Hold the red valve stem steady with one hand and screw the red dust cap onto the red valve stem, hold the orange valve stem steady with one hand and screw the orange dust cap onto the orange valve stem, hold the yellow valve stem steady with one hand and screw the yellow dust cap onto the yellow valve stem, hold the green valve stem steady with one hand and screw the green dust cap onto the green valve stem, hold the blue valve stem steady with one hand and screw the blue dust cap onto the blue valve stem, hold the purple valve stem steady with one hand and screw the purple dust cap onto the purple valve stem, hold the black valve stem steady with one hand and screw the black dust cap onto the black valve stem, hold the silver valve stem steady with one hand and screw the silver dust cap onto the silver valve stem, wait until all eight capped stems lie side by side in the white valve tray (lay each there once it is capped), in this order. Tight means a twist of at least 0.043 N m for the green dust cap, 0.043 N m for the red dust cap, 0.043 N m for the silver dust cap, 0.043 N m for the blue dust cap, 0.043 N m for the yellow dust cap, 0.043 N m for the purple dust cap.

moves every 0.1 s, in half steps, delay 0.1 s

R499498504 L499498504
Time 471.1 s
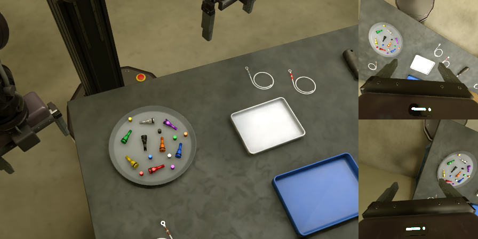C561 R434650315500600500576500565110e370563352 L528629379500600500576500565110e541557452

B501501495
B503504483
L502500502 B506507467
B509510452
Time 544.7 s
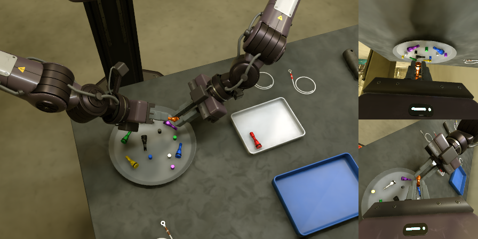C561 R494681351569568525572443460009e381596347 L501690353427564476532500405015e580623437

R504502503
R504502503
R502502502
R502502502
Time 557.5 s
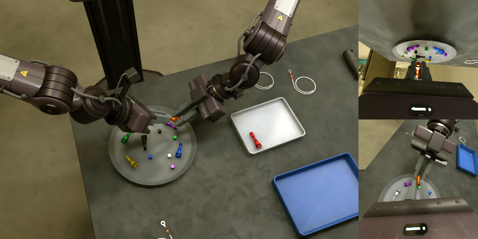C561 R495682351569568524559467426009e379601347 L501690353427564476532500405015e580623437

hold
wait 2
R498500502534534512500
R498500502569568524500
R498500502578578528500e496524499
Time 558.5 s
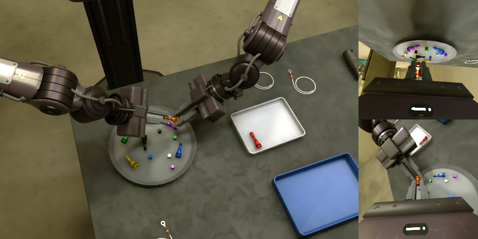C561 R495682351569568525477553418009e376610348 L501690353427564476532500405015e580623437

R498500502578578528500
R499500504581578526500e497520504
R500500502581580526500
R500498502580580528500
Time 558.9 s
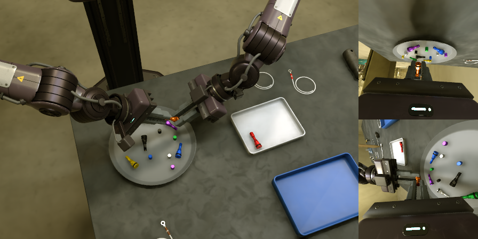C561 R495682351569568524432573490009e375615349 L501690353427564476532500405015e580623437

R498498502580578528500
R500498502581578526500
R500500502579578526500
R500500502580578528500
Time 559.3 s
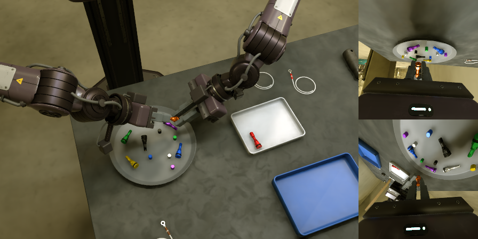C561 R495682351569568524438538568009e374621351 L501690353427564476532500405015e580623437

R500498502580578528500e503520505
R500498502579578526500
R499498504579580526500
R499500504580580528500
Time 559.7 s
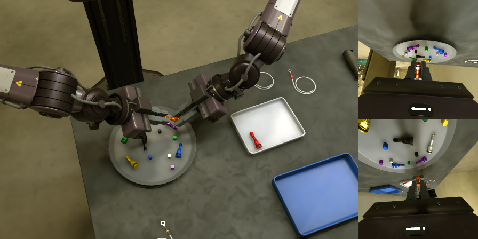C561 R495682351569568524491475597009e374627353 L501690353427564476532500405015e580622437

R500500502581578526500e505520505
R500500502581578526500
R498498502581578526500
R500498502580578528500
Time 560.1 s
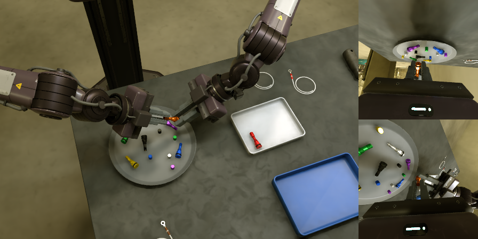C561 R495682351569568525550431552009e375632354 L500690353427564476532500405015e580622437

R500500502575574525515
R500500502546546514508
R498500502515514505500
hold
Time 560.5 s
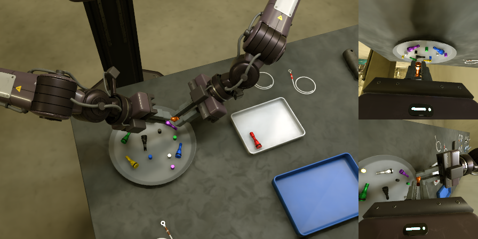C561 R495682351569568525569428504016e376635356 L500690353427564476532500405015e580623437

R500498502
R500498502498500500500
R498498502492494497500
R498498502466466488500e499484492
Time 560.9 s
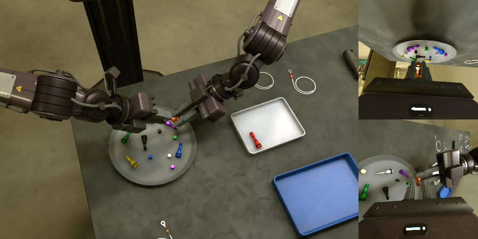C561 R495682351569568524569428507017e375635356 L500690353427564476532500405015e580623437

R500498502435436478500
R498498502421424474500
R498498502420422472500
R498498502420422472500
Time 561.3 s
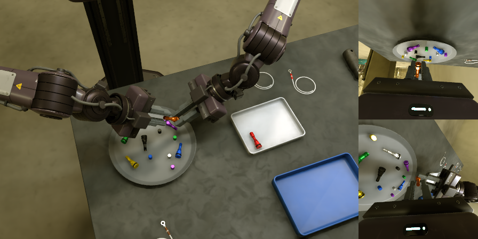C561 R495682351569568524532441574017e375630354 L501690353427564476532500405015e580623437

R498500502420420472500e502472488
R500498502422420472500
R500498500419422474500
R498498502420422472500
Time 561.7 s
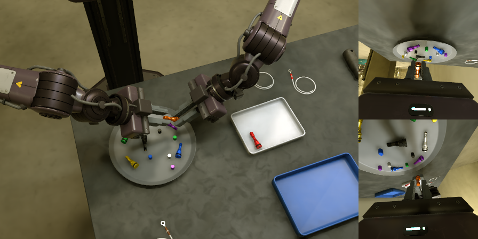C561 R495682351569568524469497595017e375624352 L500690353427564476532500405015e580623437

R497498504420422472500
R498498502420422472500e506472491
R498500502419422474500
R498500500420422472500
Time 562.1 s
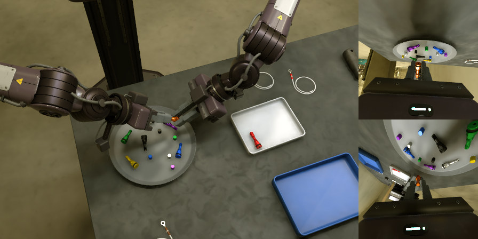C561 R495682351569568524430555545017e375619350 L500690353427564476532500405015e580622437

R500500502420420472500
R498498502420422472500
R498498502420422472500e505468493
R498498502419422474500
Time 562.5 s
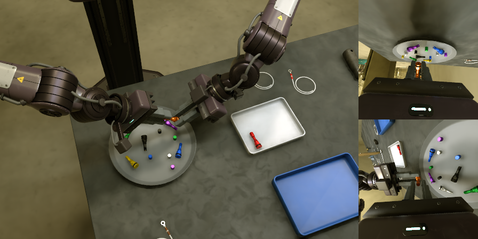C561 R495682351569568524443572461017e375613349 L500690353427564476532500405015e580623437

R500498502419422474500
R500498502422420472500
R498498502422420472500
R498498502420422472500
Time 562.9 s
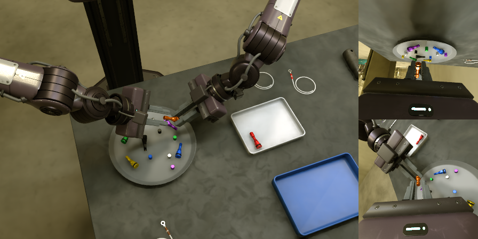C561 R495682351569568525499535406017e377607348 L501690353427564476532500405015e580623437

R500500502420422472500
R500500502420422472500e514468492
R498498502425426475483
R498498502454454484500
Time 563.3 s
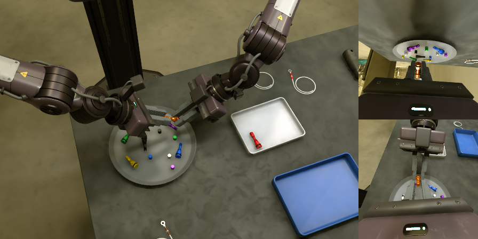C561 R495682351569568524555473421017e379601347 L500689353427564476532500405015e580622437

hold
R498498502498498500500
hold
hold
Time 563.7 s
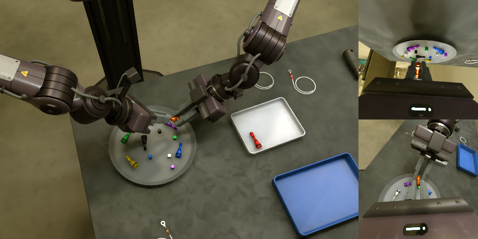C561 R495682351569568525559467427009e380600347 L500690353427564476532500405015e580622437

R500500502506506501500
R500500502534534512500
R498498502565564524500
R498498502579578526500
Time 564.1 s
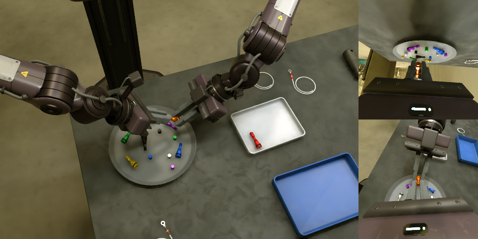C561 R495682351569568525539493408009e379603347 L501690353427564476532500405015e580622437

R498500502579580526500
R498500502578578528500
R498498502580578528500e498522502
R500498502581578526500
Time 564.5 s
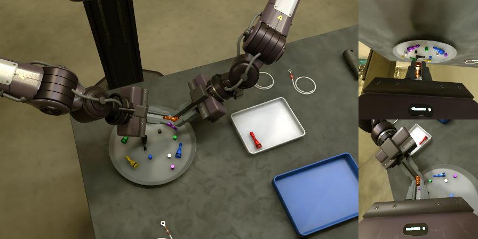C561 R495682351569568524477553418009e376609348 L500690353427564476532500405015e580623437

R500498502579578526500
R500498502580578528500
R498500502580578528500
R498500502580580528500e501524504
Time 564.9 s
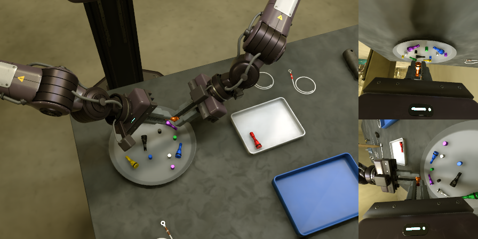C561 R495682351569568525432573489009e375616349 L501690353427564476532500405015e580623437

R498498502580580528500
R500498502579578526500
R500500502579578526500
R500498502581578526500e503522505
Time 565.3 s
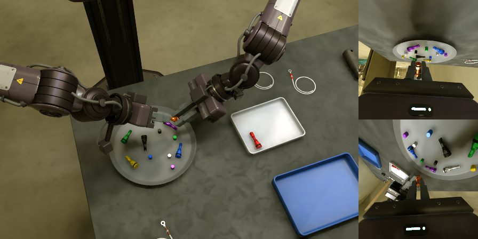C561 R495682351569568524438538568009e374622351 L501690353427564476532500405015e580623437

R500498502581578526500
R500498502580580528500
R500498502580578528500
R500498502581578526500e503520505
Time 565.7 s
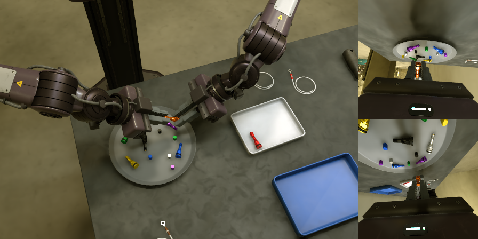C561 R495682351569568525491475596009e375627352 L501690353427564476532500405015e580622437

R498500502579580526500
R498498502581580526500
R498498502581578526500
R500498502580578528500
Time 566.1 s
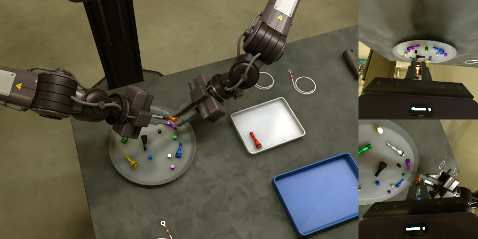C561 R495682351569568525550431552009e375632354 L500690353427564476532500405015e580623437

R500500502575574525514e507518505
R500500502544546514508
R498498502515514505500
R498498502
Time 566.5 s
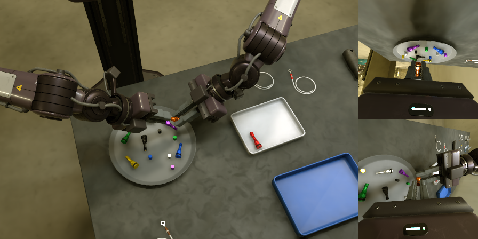C561 R495682351569568525569428504017e375635355 L500690353427564476532500405015e580623437

hold
hold
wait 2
R498498502466466488500
R498498502431432476500
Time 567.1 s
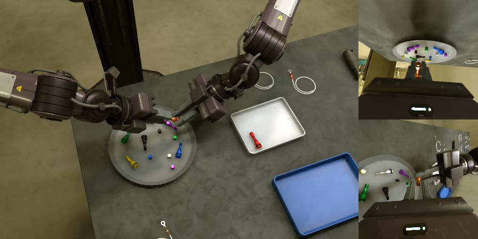C561 R495682351569568525568427510017e375634355 L500690353427564476532500405015e580623437

R498500502420424472500
R500498502420422472500
R500498502419420474500e502470488
R498498502419422474500
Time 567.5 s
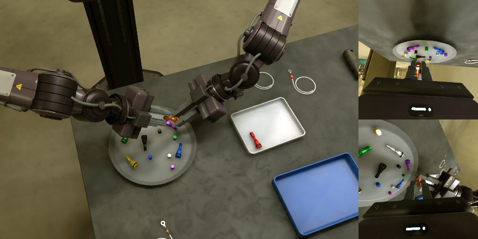C561 R495682351569568525524446581017e375629353 L500690353427564476532500405015e580623437

R498498500420422472500
R498500502420422472500
R498498502420422472500
R499498504420420472500e506472489
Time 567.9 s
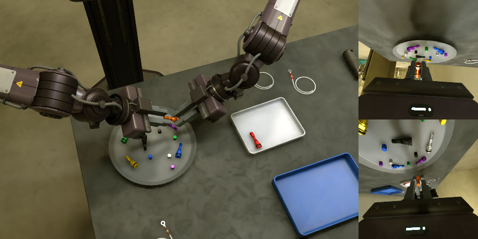C561 R495683351569568524463505593017e374624352 L500690353427564476532500405015e580622437

R500498502419420474500
R498498502419422474500
R498498502422422472500
R498500502420422472500
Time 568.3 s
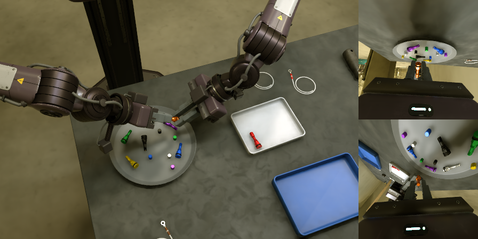C561 R495682351569568524428560535017e375618350 L501690353427564476532500405015e580623437

R500500502420422472500e505472493
R500498502420420472500
R500498502420420472500
R498498502420422472500
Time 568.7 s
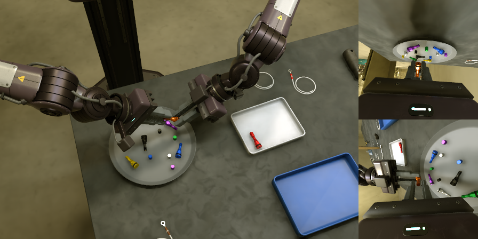C561 R495682351569568525448570451017e376612348 L500690353427564476532500405015e580623437

R498498502420422472500
R498498502420422472500e511468494
R498498502419420474500
R500498502419422474500
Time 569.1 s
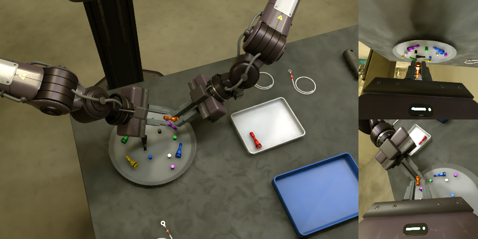C561 R495682351569568524507527404017e378605347 L500689353427564476532500405015e580622437

R500500502422422472500
R498498502427426475483
R498498500454454484500
hold
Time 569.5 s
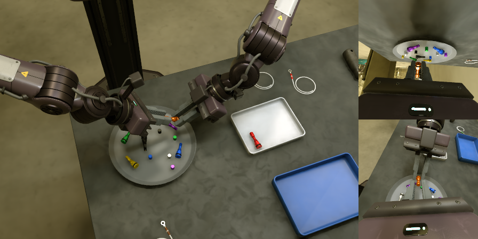C561 R495682351569568524557469424017e380601347 L500690353427564476532500405015e580622437

hold
R498498502500500500500
hold
R498498502506506501500
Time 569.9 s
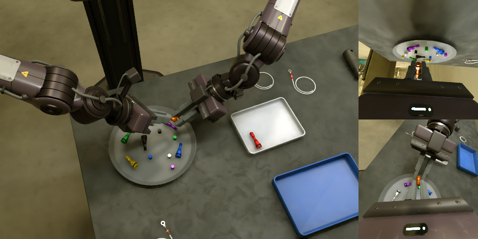C561 R495682351569568525559467426009e380601347 L500690353427564476532500405015e580622437

R500498502534534512500
R500500502563564523500
R498500502577576526500
R498500502581578526500e493526503
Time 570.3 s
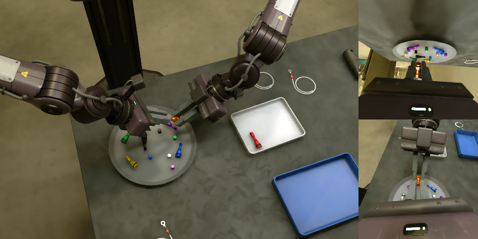C561 R495682351569568524532501405009e378605347 L501690353427564476532500405015e580622437

R498498502580580528500
R500498502578580528500
R500498502579578526500
R498500502581578526500
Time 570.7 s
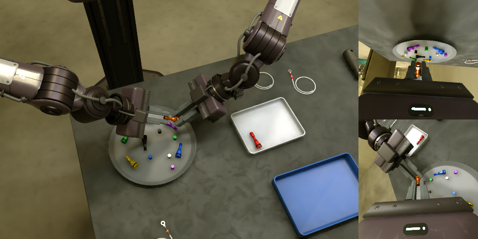C561 R495682351569568524469558424009e376611348 L501690353427564476532500405015e580623437

R498500502580578528500
R498500502580578528500e502520502
R500498502580580528500
R500498502580580528500
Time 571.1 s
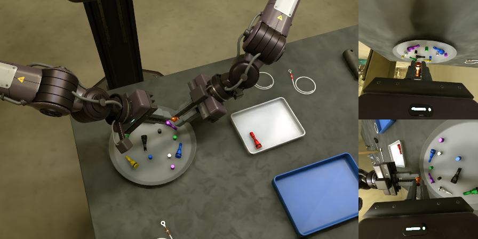C561 R495682351569568525430571500009e375617349 L500690353427564476532500405015e580623437

R500498502581578526500
R498500502579578526500
R498500502580578528500
R500498502580578528500e503520505
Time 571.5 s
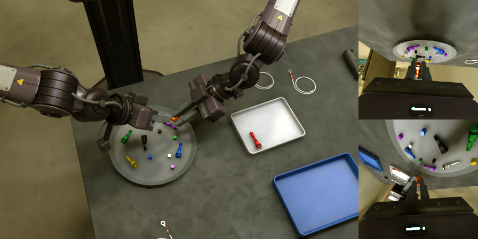C561 R495683351569568524443531576009e375623351 L500690353427564476532500405015e580623437

R500498502580580528500
R499498504579578526500
R499500504579578526500
R500498502581578526500e505520505
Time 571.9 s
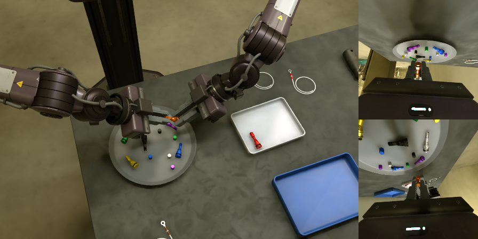C561 R495683351569568524499468595009e375629353 L500690353427564476532500405015e580623437

R500498502581578526500
R500498502580580528500
R498498502580580528500
R498500502575574523514
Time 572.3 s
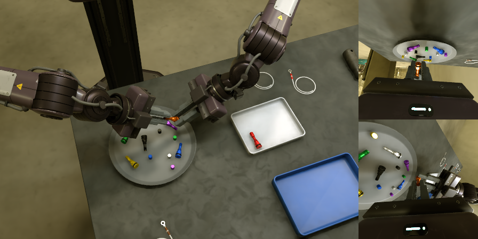C561 R495682351569569524556429542009e376633355 L501689353427564476532500405015e580623437

R498500502546544514508
R498498502515514505500
R500498502
hold
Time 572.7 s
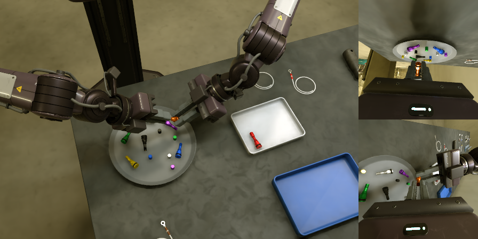C561 R495682351569568525570428504013e376636356 L500690353427564476532500405015e580623437

hold
R498498502494494499500
R498498502466466488500e499482492
R500500502435436476500
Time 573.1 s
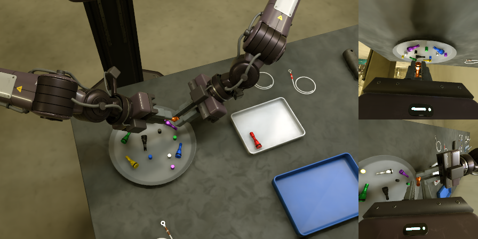C561 R495682351569568525568427512017e375634355 L500690353427564476532500405015e580623437

R498498502422424472500
R498498502420422472500
R498498500420420472500
R498500502419420474500e502472488
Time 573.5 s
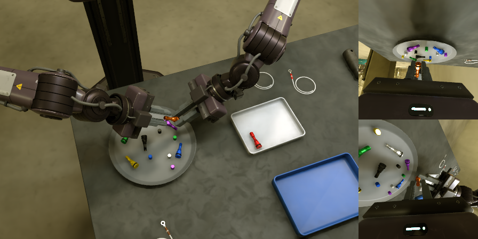C561 R495683351569568525524446581017e375629353 L500690353427564476532500405015e580623437

R500498500420422472500
R500498502420422472500
R498498502420422472500
R498498502420422472500
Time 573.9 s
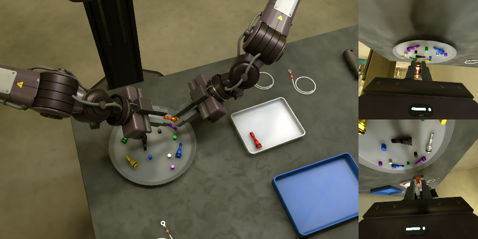C561 R495683351569568525462505592017e375624351 L500690353427564476532500405015e580623437

R498498502420422472500e504470491
R499498504420420472500
R500498502418420471500
R498500502420422472500
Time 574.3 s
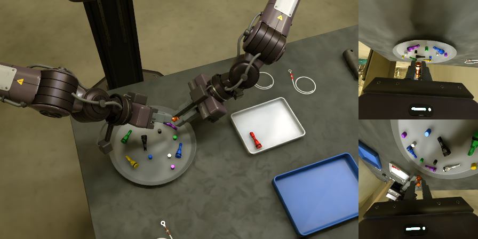C561 R495682351569568525428560534017e375618350 L500690353427564476532500405015e580623437

R498500502419422474500
R498498502420422472500
R500498502420422472500e507470493
R498498502420422472500
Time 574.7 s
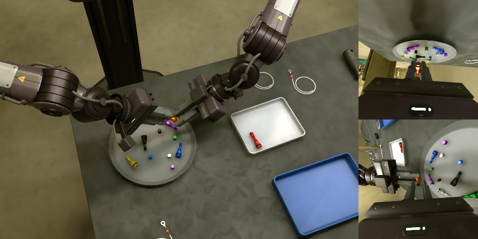C561 R495683351569568525448570451017e376612348 L500690353427564476532500405015e580623437

R498498502420422472500
R498498502420420472500
R500498502419420474500
R500500502419422474500e516470493
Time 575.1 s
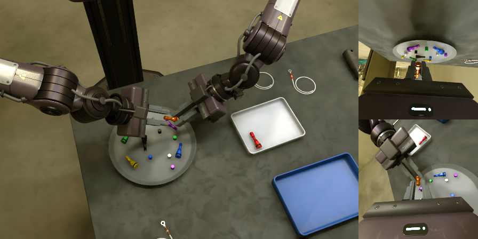C561 R495682351569568525508527404017e378606347 L500690353427564476532500405015e580623437

R498500502420422472500
R498498502420420472500
R498498502422422472500
R498498502425426475483e517470497
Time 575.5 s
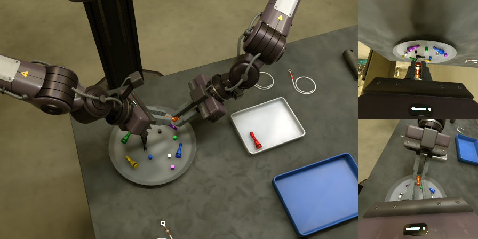C561 R495683351569568524561464429017e380600347 L500690353427564476532500405015e580623437

R500500502454454484500 Le499498494
R500498502485486495500
hold
R498500502
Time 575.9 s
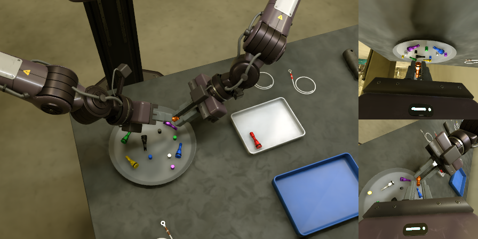C561 R495682351569568524571441462013e382597346 L501690353427564476532500405015e580622437

hold
hold
hold
R498498502534534512500
R498498502569568522500
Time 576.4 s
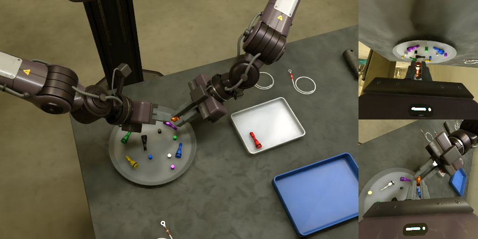C561 R495683351569568524571444457009e381598347 L501690353427564476532500405015e580622437

R498500502579578526500
R498500502581578526500
R498500502580578528500
R500500502580578528500
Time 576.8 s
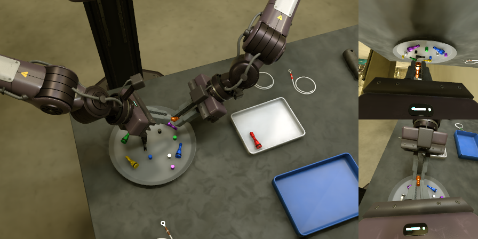C561 R495683351569568525533501405009e378605347 L500690353427564476532500405015e580622437

R500498502578580528500e498524502
R498498502578580528500
R498500502581578526500
R500500502581578526500
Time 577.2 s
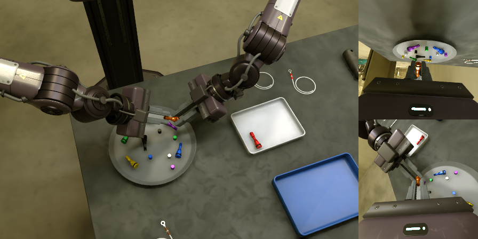C561 R495682351569568524470558424009e376612348 L500690353427564476531500405015e580622437

R500498502580578528500
R500498502580578528500e502522502
R499498504580580528500
R499498504578578528500
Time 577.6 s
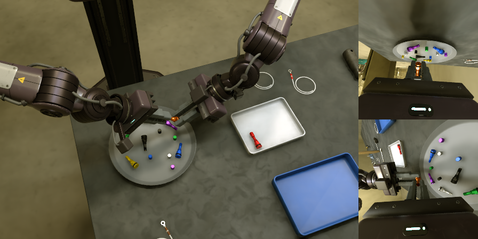C561 R495683351569568525430571500009e375617350 L500690353427564476532500405015e580622437

R499498504581578526500
R500500502581578526500e501522504
R500500502581578526500
R500498502580578528500
